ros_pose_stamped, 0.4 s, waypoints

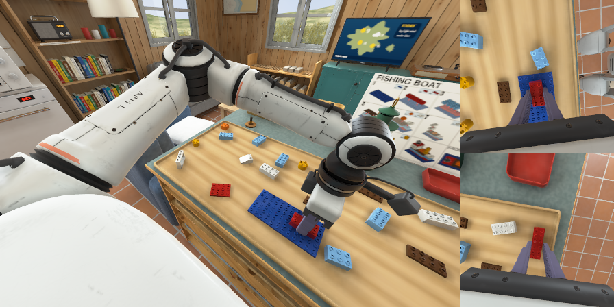R 609 -390 57, 1 0 -100, -1 -100 0, 30. L 398 2 39, 0 0 -100, -100 3 0, 30. Base. Camera 138 50 432, 61 45 -65, 59 -80 0
right_pose: {position: {x: 0.6088, y: -0.3904, z: 0.0572}, orientation: {x: 1.000, y: -0.004, z: 0.003, w: 0.000}}
right_gripper: {position: 0.0299}
left_pose: {position: {x: 0.3976, y: 0.0025, z: 0.0386}, orientation: {x: -0.697, y: 0.718, z: 0.001, w: 0.001}}
left_gripper: {position: 0.0304}
base: {forward: 0.0000, left: 0.0000, turn_left: 0.000}

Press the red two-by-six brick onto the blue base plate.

right_pose: {position: {x: 0.6082, y: -0.3902, z: 0.0365}, orientation: {x: 1.000, y: -0.003, z: 0.002, w: 0.000}}
right_gripper: {position: 0.0129}
left_pose: {position: {x: 0.3969, y: 0.0016, z: 0.0357}, orientation: {x: -0.693, y: 0.721, z: 0.001, w: 0.001}}
left_gripper: {position: 0.0153}
base: {forward: -0.0002, left: 0.0000, turn_left: 0.000}
